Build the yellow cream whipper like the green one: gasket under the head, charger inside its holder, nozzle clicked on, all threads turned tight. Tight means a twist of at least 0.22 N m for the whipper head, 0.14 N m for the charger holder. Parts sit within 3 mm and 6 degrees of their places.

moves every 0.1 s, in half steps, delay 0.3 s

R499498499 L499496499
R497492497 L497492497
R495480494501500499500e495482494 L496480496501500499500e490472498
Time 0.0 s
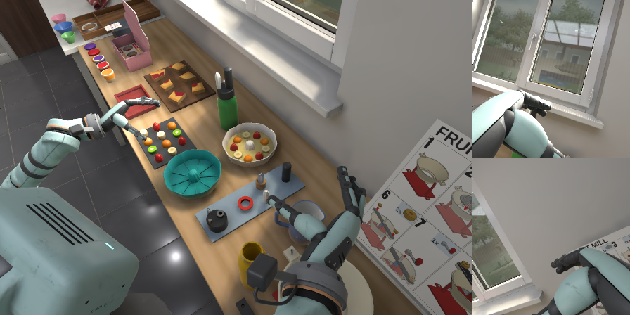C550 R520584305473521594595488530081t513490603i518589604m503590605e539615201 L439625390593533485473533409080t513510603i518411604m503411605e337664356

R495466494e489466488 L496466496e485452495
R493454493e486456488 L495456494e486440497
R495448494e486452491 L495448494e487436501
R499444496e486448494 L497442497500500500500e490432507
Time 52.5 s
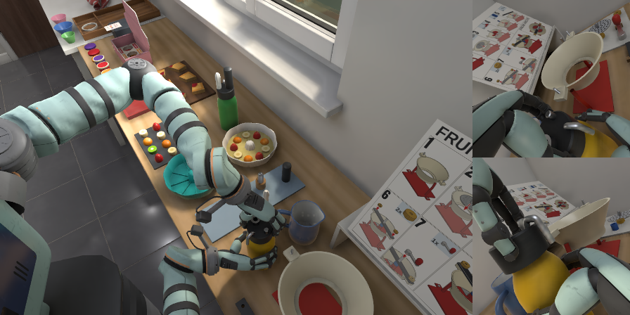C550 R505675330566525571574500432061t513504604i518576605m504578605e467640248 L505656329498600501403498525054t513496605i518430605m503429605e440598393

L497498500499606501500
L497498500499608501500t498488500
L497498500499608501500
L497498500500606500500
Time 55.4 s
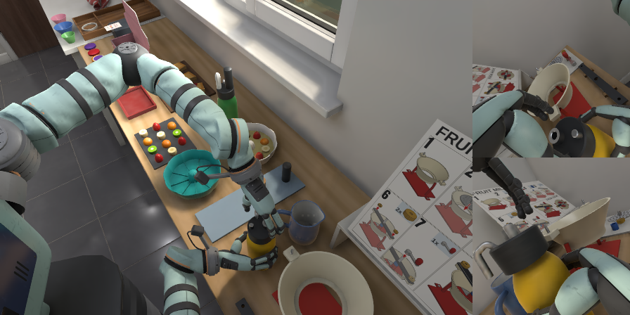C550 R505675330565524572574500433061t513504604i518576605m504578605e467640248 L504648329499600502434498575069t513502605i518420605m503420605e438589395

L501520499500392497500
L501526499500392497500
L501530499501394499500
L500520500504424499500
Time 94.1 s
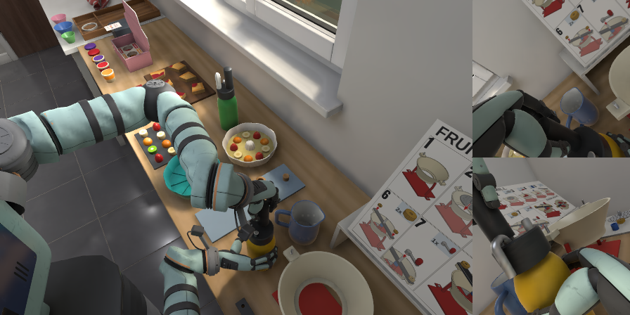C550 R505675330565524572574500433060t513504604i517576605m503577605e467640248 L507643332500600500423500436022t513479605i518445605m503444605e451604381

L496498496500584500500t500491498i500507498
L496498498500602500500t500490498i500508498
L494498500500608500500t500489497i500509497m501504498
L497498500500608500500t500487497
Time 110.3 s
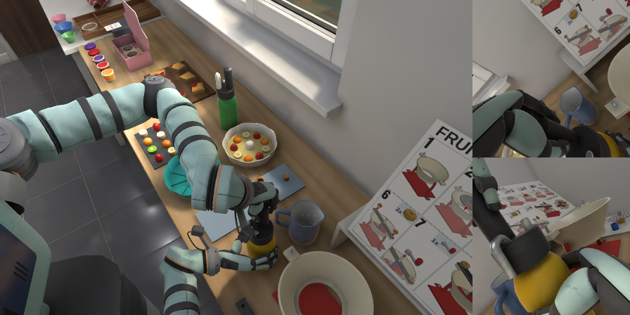C550 R505675330565524572574500433060t513504604i519576605m504578605e467639248 L506644332500600500423500436021t513478604i518445605m504444605e451601381

L496496498500596500500t500490498
L494498500500606500500t500488497i500508498
L494498500499606499500t500486496i500509497
L497496500499606499500i500510497m500505498
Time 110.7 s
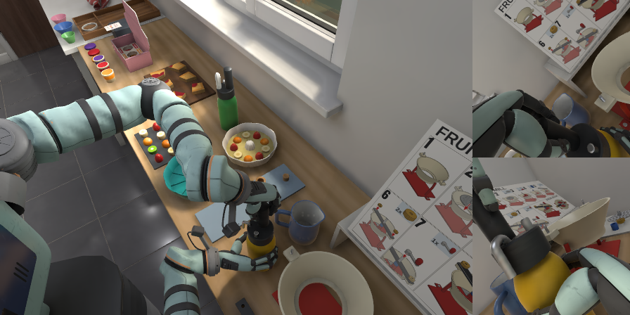C550 R505675330565524572574500433060t513504604i519576605m504578605e467639248 L506644331499600500410499456021t513478604i518445605m503444605e447605385

L499496499500608500500e477512513
Rt505541490i498471497 L499496499499606501500
L499496499497606500500
L499496499497606500500
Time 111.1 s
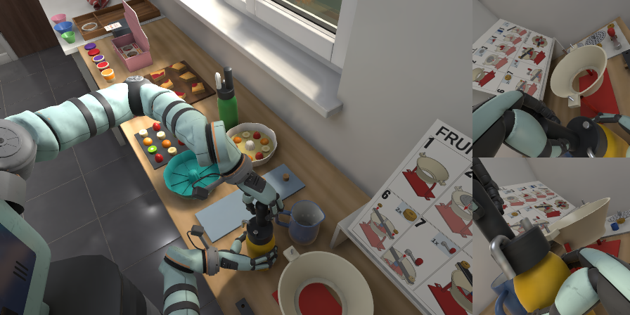C550 R505675330565524572574500433060t513504604i519576605m504578605e467639248 L505644332499600501410499544020t514478604i518445605m503444605e435610394

L499496499500606500500
L500496500500606500500
L499496499500606500500
L499496499500606500500
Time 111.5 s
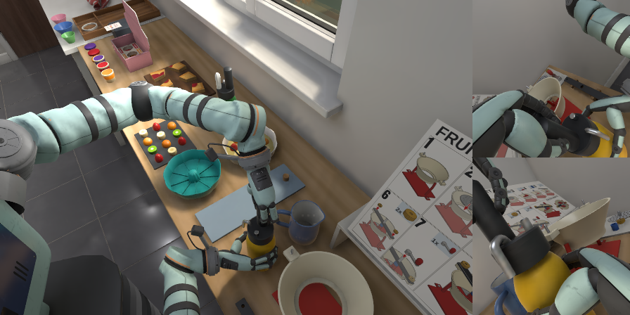C550 R505675330566524571574500432060t513504604i518576605m504577605e467639248 L505644332500600500460499592020t514477604i518445605m503444605e438611392

L499496499500596500500
L499496499503576500500
L499496499503548500500
L497496497503520500500t499489497i499508498m501504499
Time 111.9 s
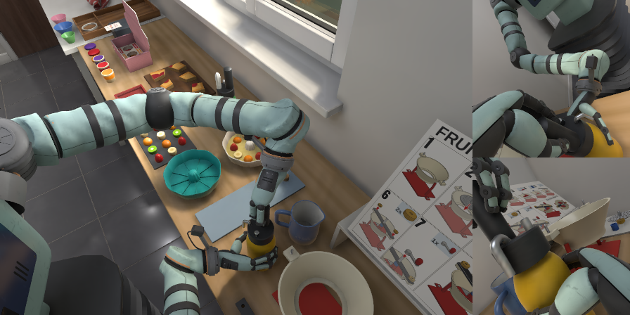C550 R505675330566525571574500432060t514504604i517576605m504577605e467640248 L506644333500600499548501588020t514477604i518446605m503444605e451608379

L496496498t498491498i499506499
hold
hold
Lt500495499i500503499m500502499
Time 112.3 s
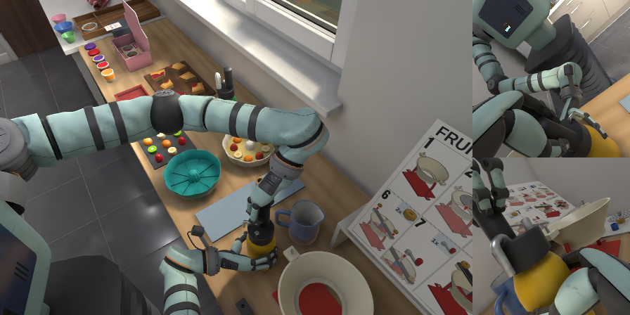C550 R505675330566525571574500432060t514504604i517576605m503577605e467640248 L506644333500600500572500569020t513478604i518445605m503444605e457604371

L497494497t501500500i500500499m499500500
Rt503541490 L497494497500496500500t501500500i500499500m500499500
L497494497500484500500t501501500i500498500m500498500
L497496497500452500500t500502500i500498500m501498500
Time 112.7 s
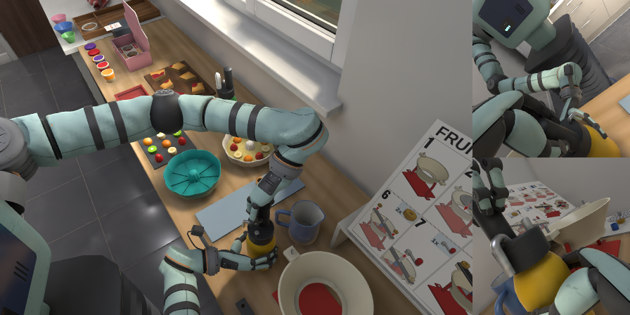C550 R505675330566525571574500432060t514504604i517576605m503577605e467639248 L506644333500600500572500570021t512478605i518445606m504444605e457604371

L496498498501420499500t500503500i500497500m500497500
L496498498500406497500t500505500i500493500m500495500e445538559
L497498497499404499500i500494500
L499498496497404500500
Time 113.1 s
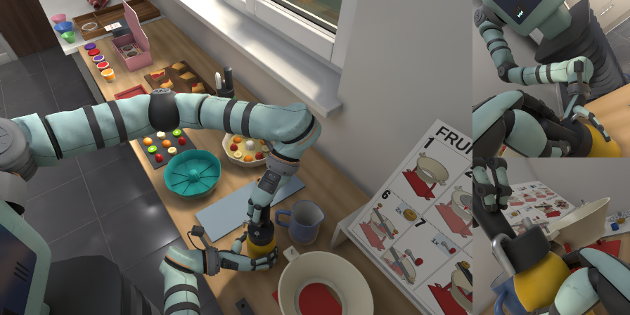C550 R505675330565524572574500433060t514504604i517576605m503577605e467639248 L506644332499600501551500586025t513480605i518443606m504441606e455605375

Rt502541490 L500498494499404499500i500499500
L499498496499404499500
L499498496499412499500
L499496496499446499500
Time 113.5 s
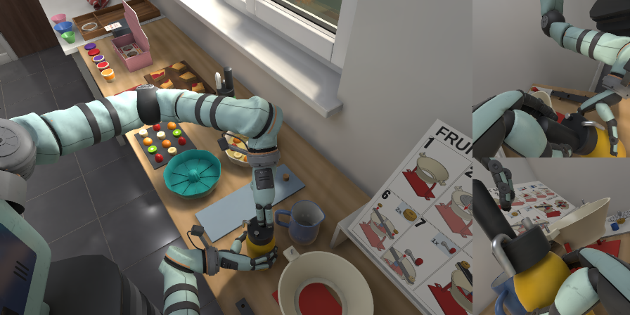C550 R505675330565525572574500433060t514504604i517576605m503577605e467639248 L506644332500600501480499598035t513484605i518437606m503437606e442611388

hold
hold
hold
Lt500496500i500504500m500504500
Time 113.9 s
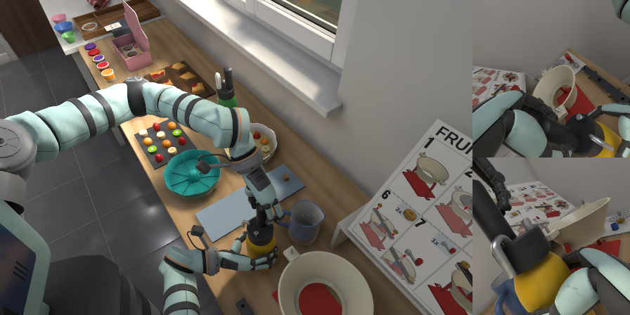C550 R505675330565524572574500432060t513504604i517576605m503577605e467639248 L506644332500600500434500575035t513485605i518437606m503437606e435610394

Lt500494500i500506500m500506500
Li500506500
Lt500495500i500506500m500506500
Lt500495500i500506500m500506500
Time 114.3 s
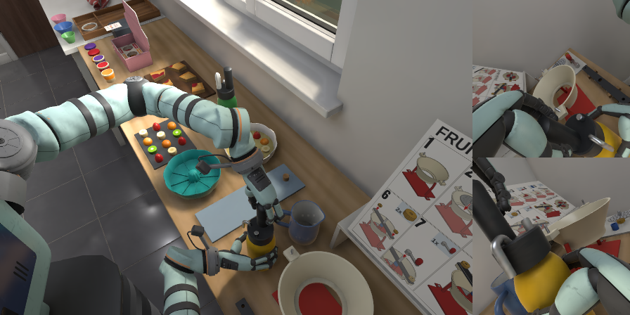C550 R505675330565524572574500432060t513504604i517576605m503577605e467639248 L506644332500600500434500576034t513484605i518437606m503437606e435610394

Lt500500499i500501500m500506500
Lt500492498i499507498m500503499
Lt502475491i499517494m500507496
Lt504462482i499525489m501512494
Lt506460479i499527487m501514493
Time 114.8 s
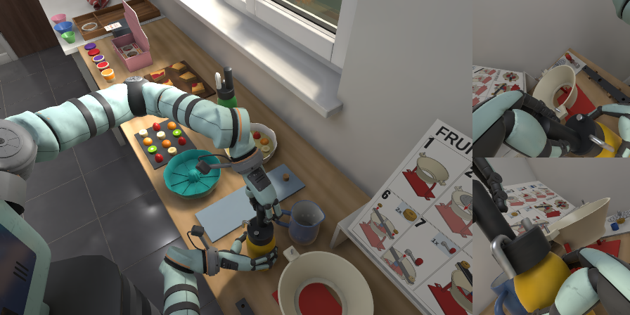C550 R505675330565524572574500433060t513504604i517576605m503577605e467639248 L506644332500600500435500576022t513479605i518444606m503445606e435610394

L499496499500506500500i499528487m501515493
L499498499500546500500
L499498499501586501500e537512469
L499498499501604501500t503462480
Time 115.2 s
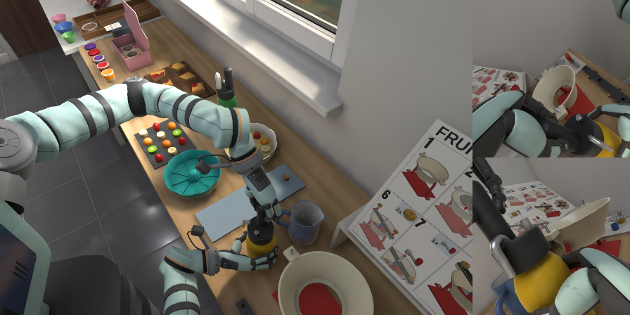C550 R505675330565524572574500433060t513504604i517576605m503577605e467639248 L506644332500600500435500576019t512477604i515445605m503445605e435610394

L499498499500606500500
L499498499500594500500
L496498498500576500500
L496498498501544499500t496463480i498529486m502512495
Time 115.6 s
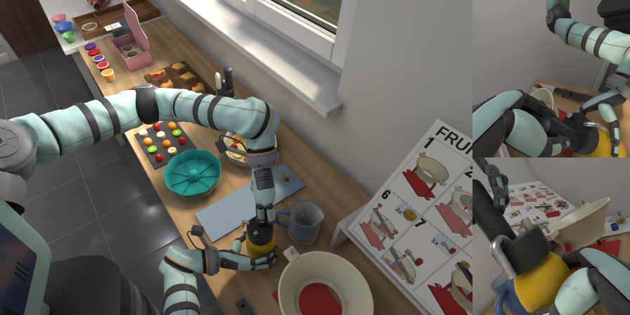C550 R505675330566524571574500432060t513504604i517576605m504577605e467640248 L506644332500600500494500600017t517476604i519445606m503447605e442611389

L496498498501516499500
hold
L497498500t492463480
Lt494470486i499523491m501508496
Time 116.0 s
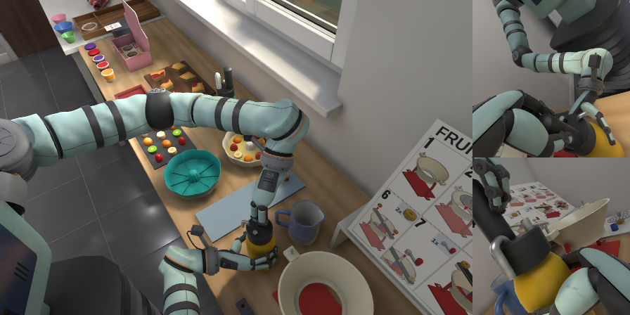C550 R505675330566524571573499432060t513504604i518576605m504577605e467640248 L506644332500600499539501592016t522475604i518444606m503449605e451608380

Lt496489497i500508498m500503499
L496496498t500501500i499499500m500499500
L496494498t500501500
L497488500t500502500i499498500m500498500
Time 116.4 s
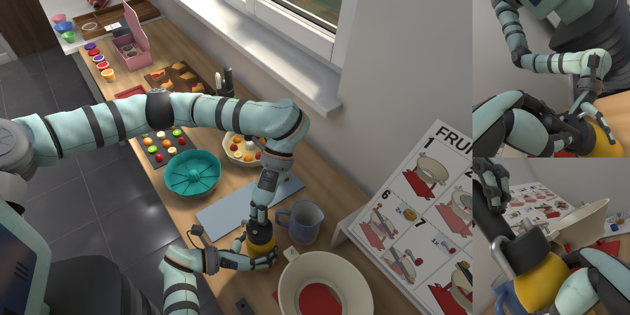C550 R505675330566524571573499432060t513504604i518576605m504577605e467640248 L506644332500600499539501592016t522475604i521445606m503449605e451608379

L497466500t499502500i499498500m500497500
L497444500501498499500t498505500i499495500m500494500
L497432506502492490500t494509500i500492499m501489499
L495436515504484480500t493507500i500495499m501489498
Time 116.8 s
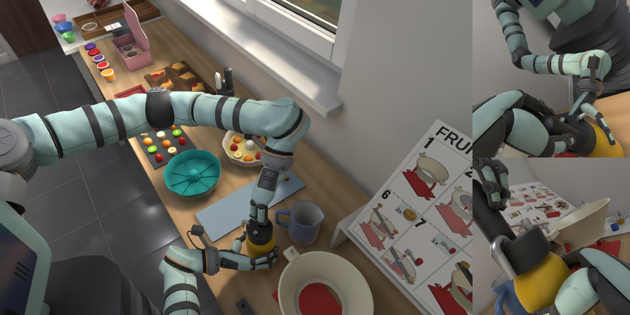C550 R505675330566524571574499432060t513504604i518576605m504577605e467640248 L506642332500600499539501592021t523478604i518442606m503445606e451608379

L498476542503476470500t493505500m501494499
L501524569499470463500m500499500
L502546582496466463500t497501500
L505552585496462469500
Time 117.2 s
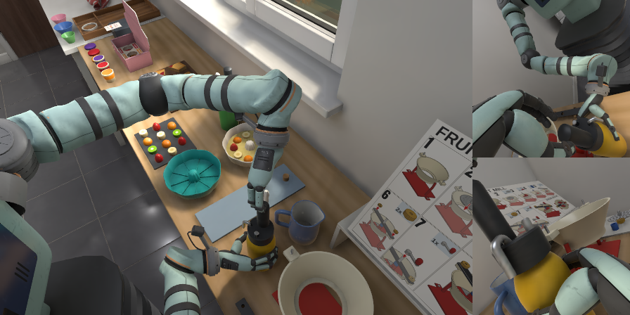C550 R505675330565524572574500432060t513504604i517576605m503577605e467640248 L506630336511599502531495595037t517485604i518435605m503434604e449601384

L508556585491460481500
L508560580487460495500
L509568568485460511500
L510576556485460525500
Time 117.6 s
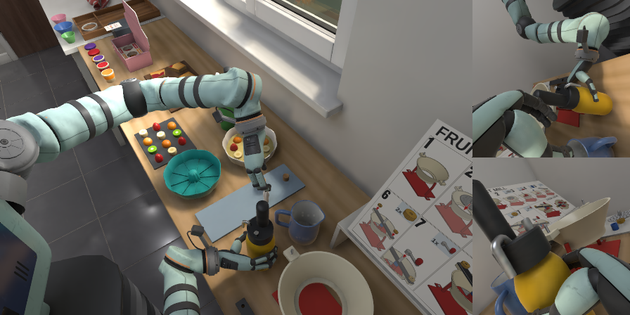C550 R505675330565525572574500433060t513504604i517576605m503577605e467640248 L508640355534594505502494600039t513486604i518435605m503435605e432612396

L508586536487462533500
L506588519490466536500
L504576504494474532500
L501558499496484522500
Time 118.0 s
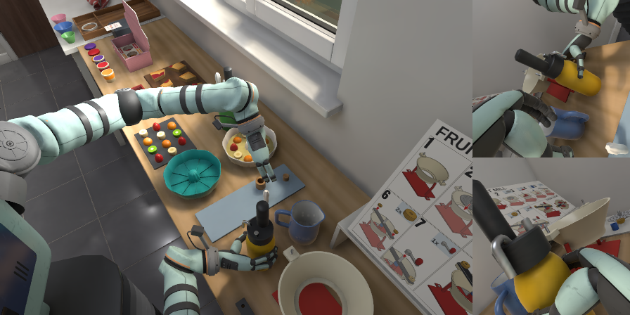C550 R505675330565525572574500433060t513504604i517576605m503577605e467640248 L510657370522598503472503596039t513486604i518435605m503435605e425620397

L499530496500492511500
hold
L497496497
hold
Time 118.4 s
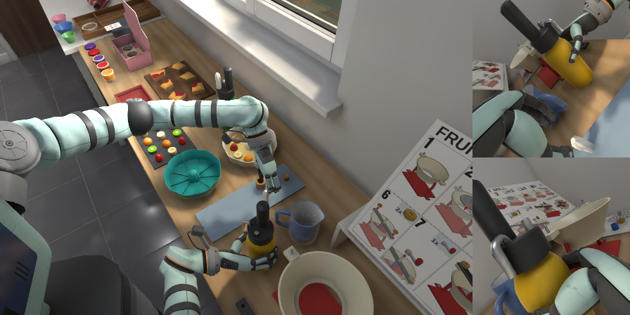C550 R505675330565525572574500433060t513504604i517576605m503577605e467640248 L511673371500600500455500590039t513486604i518435605m503435605e430624392

L499500499t500498500i500502500m500502500
L500518500499500499500t500495500i500505500m500504500
L499538501499498499500
L497544500m500504500
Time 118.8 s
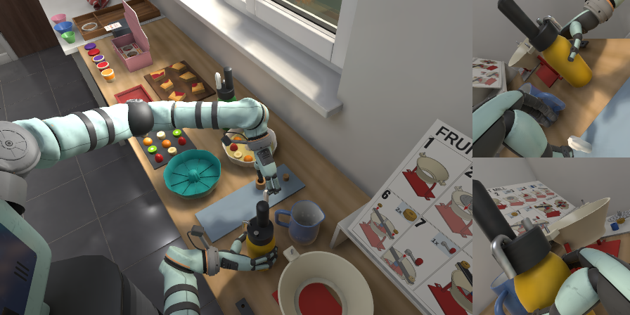C550 R505675330565524572574500432060t513504604i517576605m503577605e467640248 L510674371500600500455500589039t513486604i518435605m503435605e430624392

L497540497t500493499i500504499m500502500
L497522497t499500500i500501500
Lt500494499i500505499m500502500
Lt501484496i500511498m500506499
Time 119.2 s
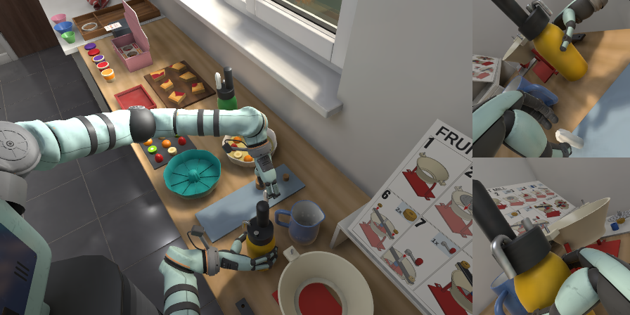C550 R505675330565524572574500433060t513504604i517576605m503577605e467640248 L510683372500600499454501589029t513482604i518440605m503439605e430628389

Lt500497500i500501500m500501500
Lt499506501i500495501m500499500
Lt499511502i500493501m500497501
L500494497t500507501
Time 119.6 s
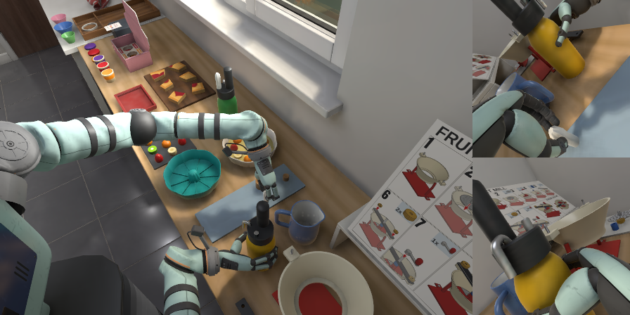C550 R505675330565524572574500432060t513504604i517576605m503577605e467640248 L510685372500600500454500589018t513475603i518446604m503442604e431629388

hold
hold
L499496499
Li500501500
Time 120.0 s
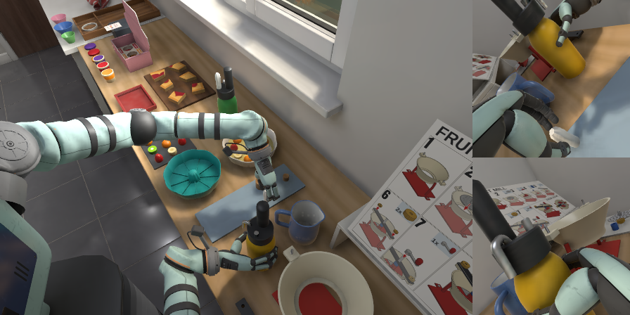C550 R505675330565524572574500432060t513504604i517576605m503577605e467640248 L511684372500600500454500589027t512481604i518440605m503441605e431629388

hold
hold
Lt500499500
hold
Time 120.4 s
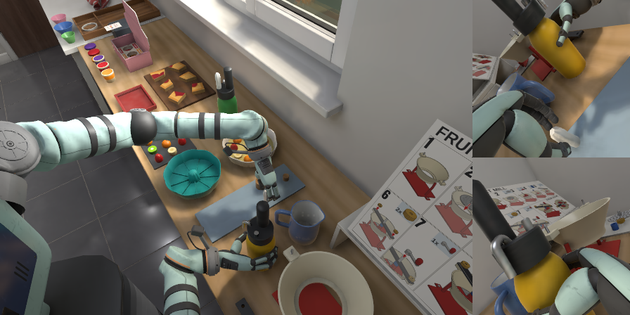C550 R505675330565524572574500433060t513504604i517576605m503577605e467640248 L511684372500600500454500589028t513481604i518440605m503441605e431629388

hold
Lt500498500i500502500m500503500
Lt500496500i500504500m500505500
Lt500496500
Lt500496500i500504500m500505500
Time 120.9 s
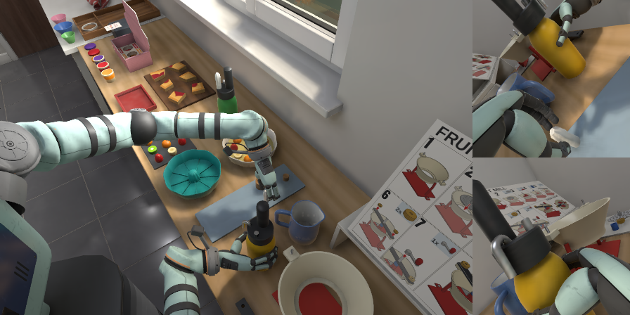C550 R505675330565524572574500433060t513504604i517576605m503577605e467640248 L511684372500600500454500589027t513481604i518441605m503441605e431629388

Lt500496500i500504500m500505500
Li500504500m500505500
Lt500497500i500504500m500505500
Lt500496500i500504500m500505500
